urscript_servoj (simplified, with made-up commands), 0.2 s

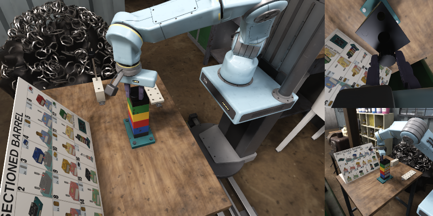R joints -48 47 -58 87 19 81 81, 601 144 227, 0 0 -100, -86 51 0, 28. Torso joints 539. Base. Camera 707 621 667, -29 -63 -72, -93 35 7
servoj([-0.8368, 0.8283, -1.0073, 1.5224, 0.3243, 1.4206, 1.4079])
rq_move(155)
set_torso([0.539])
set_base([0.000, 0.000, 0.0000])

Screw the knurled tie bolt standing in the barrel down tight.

servoj([-0.8930, 0.8890, -1.1416, 1.5464, 0.4019, 1.4916, 1.7702])
rq_move(182)
set_base([0.000, 0.000, 0.0002])
